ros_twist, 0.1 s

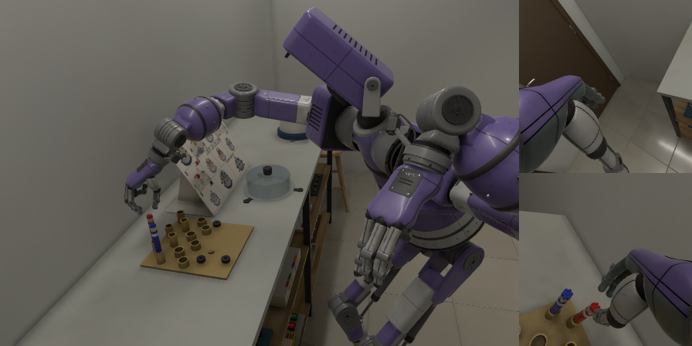R 681 -209 169, 0 0 -100, 100 0 0, 27, tips 15 26 125, 24 67 125, 6 68 125, -10 40 66. L 330 400 340, 0 0 -100, -92 -39 0, 96, tips 15 12 123, 21 -106 124, 4 -106 125, -13 -107 122. Base. Camera 636 801 731, -25 -86 -45, -95 31 -7

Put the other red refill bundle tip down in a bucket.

right_twist: {linear: {x: 0.002, y: -0.004, z: -0.045}, angular: {x: 0.00, y: 0.00, z: 0.00}}
right_gripper: {position: 0.026}
right_thumb: {thumb_x: 0.000, thumb_y: 0.000, thumb_z: 0.000}
right_index: {index_x: 0.000, index_y: 0.000, index_z: 0.000}
right_middle: {middle_x: 0.000, middle_y: 0.000, middle_z: 0.000}
right_ring: {ring_x: 0.000, ring_y: 0.000, ring_z: 0.000}
left_twist: {linear: {x: 0.000, y: 0.000, z: 0.000}, angular: {x: 0.00, y: 0.00, z: 0.00}}
left_gripper: {position: 0.096}
left_thumb: {thumb_x: 0.000, thumb_y: 0.000, thumb_z: 0.000}
left_index: {index_x: 0.000, index_y: 0.000, index_z: 0.000}
left_middle: {middle_x: 0.000, middle_y: 0.000, middle_z: 0.000}
left_ring: {ring_x: 0.000, ring_y: 0.000, ring_z: 0.000}
cmd_vel: {linear: {x: 0.000, y: 0.000}, angular: {z: 0.00}}
